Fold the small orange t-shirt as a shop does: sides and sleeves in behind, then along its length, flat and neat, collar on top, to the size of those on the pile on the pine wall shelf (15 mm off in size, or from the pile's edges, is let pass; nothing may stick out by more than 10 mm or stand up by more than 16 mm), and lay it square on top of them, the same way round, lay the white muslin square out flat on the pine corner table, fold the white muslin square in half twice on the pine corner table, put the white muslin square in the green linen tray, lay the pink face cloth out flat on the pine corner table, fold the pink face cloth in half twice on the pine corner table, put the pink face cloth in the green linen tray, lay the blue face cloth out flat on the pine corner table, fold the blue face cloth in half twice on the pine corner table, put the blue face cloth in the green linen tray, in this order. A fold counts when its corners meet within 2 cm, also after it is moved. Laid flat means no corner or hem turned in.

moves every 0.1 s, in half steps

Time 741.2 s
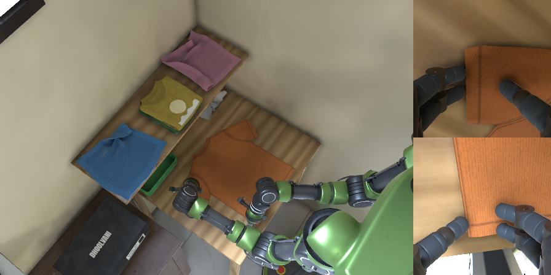C564 R528923365506600508558490581025t500478645i512520647m488520647e621873376 L466923388503600504513496599031t500525645i512476646m488476647e536873324

R506502506 L503500508m500505500
R509502508t500504500i500495500m500495500 L503500508t500495500i500504500m500505500
R509502508i500495500m500495500 L504500507t500495500i500504500m500505500
R509502508t500504500 L504500507t500495500m500505500
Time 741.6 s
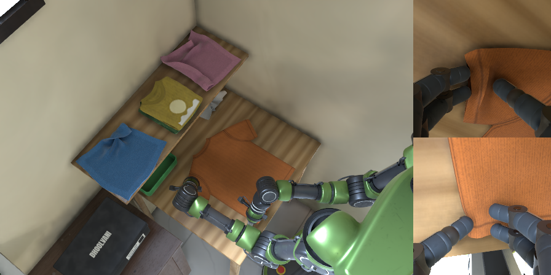C564 R528923366506600508558490581015t500483645i512515647m488515647e621874376 L466923389503600504513495599021t500519645i512480646m488482647e535873324

Rt500504501i500495500m500495500 L504500505t500495500i500504500m500505500
R506500506i500495500m500495500 L502500506t500495500i500504501m500505500
R506500504t500504500i500495500m500495500 L502500506t500495500m500505500
Rt500505500i500495500m500495500 L503500508t500495500i500504500m500505500
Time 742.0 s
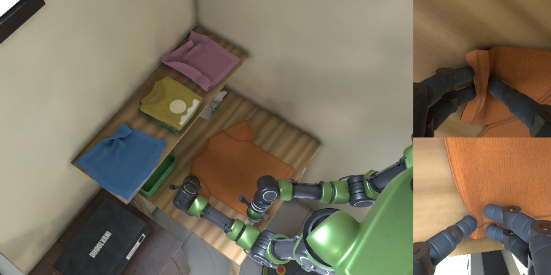C564 R529923367506600508558490581006t500487645i512510647m488510647e622874376 L466923390503600504513495599011t500514646i512484647m488488647e535873325

Rt500505500i500495500m500495500 L504500505t500495500i500505500m500505500
Rt500505500i500495500m500495500 Lt500495500i500505500m500505500
Rt500505500i500495500m500494500 Lt500495500i500505500m500506500
Rt500505500i500494500m500494500 Lt500495500i500505500m500506500
